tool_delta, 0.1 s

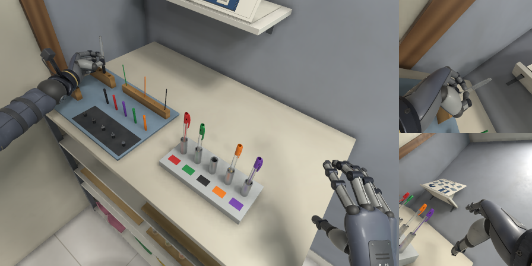R 257 372 215, -6 43 90, -3 -90 43, 96, tips 15 -12 123, 21 106 124, 4 106 125, -13 107 122, -28 104 102. L -292 439 749, 80 3 60, 60 -2 -80, 0, tips 18 -36 106, 19 -53 108, 7 -44 64, -10 -42 57, -22 -42 52. Base. Camera 553, 6 72 69, 100 -8 0

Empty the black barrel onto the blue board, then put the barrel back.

Rt500500500i500500500m500500500r500500500l500500500 L500500499500502500501t501497499i501504498m500500500r500501500l500500500 B500500500
